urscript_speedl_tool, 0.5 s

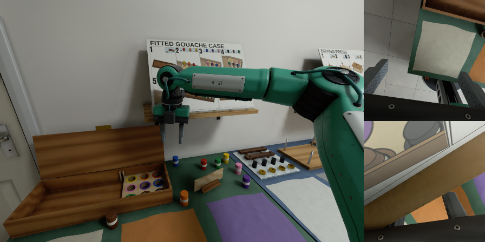R -33 233 463, -2 100 6, 99 2 -14, 50. L -457 131 209, 1 100 0, 95 -1 31, 110. Base. Head -18 20. Camera 489, 0 34 94, 100 -1 0

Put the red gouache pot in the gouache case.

speedl(in_tool([-0.011, -0.028, -0.058, 0.06, 0.08, -0.11]), a=5) # right
rq_move(138) # right
speedl(in_tool([0.002, 0.003, 0.001, 0.00, 0.00, 0.00]), a=5) # left
rq_move(0) # left
set_base([0.000, -0.001, -0.004])
set_head([0.00, 0.00])
